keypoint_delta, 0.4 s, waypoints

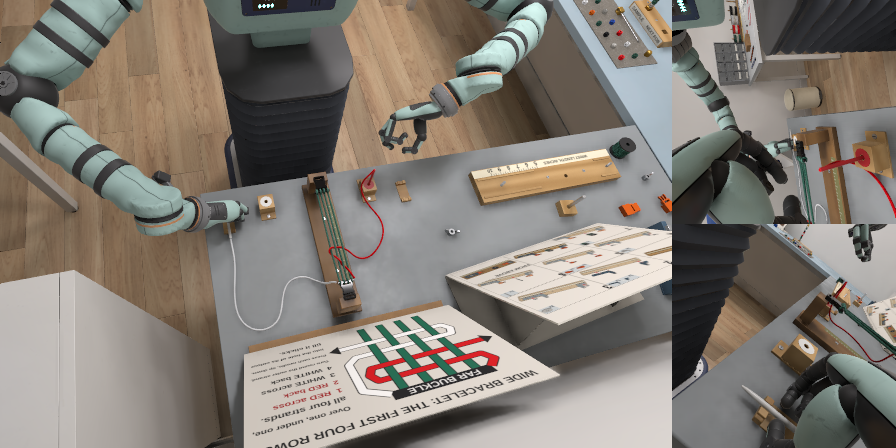R -135 792 341, -4 98 17, 97 0 24, 6, tips 14 26 91, 15 53 92, 5 37 62. L 200 651 439, -17 71 -68, 97 0 -24, 7, tips 15 -25 90, 15 -53 91, 5 -36 62. Base. Camera 1596, 11 91 39, 99 -12 0

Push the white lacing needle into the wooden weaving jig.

R500500500505500501494500498t500504500i500495500m500500500 L500500500504500499495500501t500500500i500500500m500500500 B500500500
